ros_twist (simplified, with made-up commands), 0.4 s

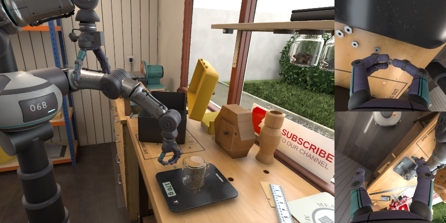R 325 23 357, 0 0 -100, 0 100 0, 83, tips 0 -50 96, 8 49 97, -8 49 97. L 457 205 17, 0 0 -100, -53 -85 0, 4, tips 0 9 84, 8 -7 84, -8 -7 85. Camera 722 -346 462, -42 83 -37, 89 46 3

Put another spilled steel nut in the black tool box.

right_twist: {linear: {x: 0.000, y: 0.000, z: 0.000}, angular: {x: 0.00, y: 0.00, z: 0.00}}
right_gripper: {position: 0.083}
right_thumb: {thumb_x: 0.000, thumb_y: 0.000, thumb_z: 0.000}
right_index: {index_x: 0.000, index_y: 0.000, index_z: 0.000}
right_middle: {middle_x: 0.000, middle_y: 0.000, middle_z: 0.000}
left_twist: {linear: {x: -0.093, y: 0.142, z: 0.170}, angular: {x: 0.00, y: 0.00, z: 0.00}}
left_gripper: {position: 0.002}
left_thumb: {thumb_x: 0.000, thumb_y: -0.002, thumb_z: -0.001}
left_index: {index_x: 0.000, index_y: 0.003, index_z: -0.002}
left_middle: {middle_x: 0.000, middle_y: 0.000, middle_z: 0.000}
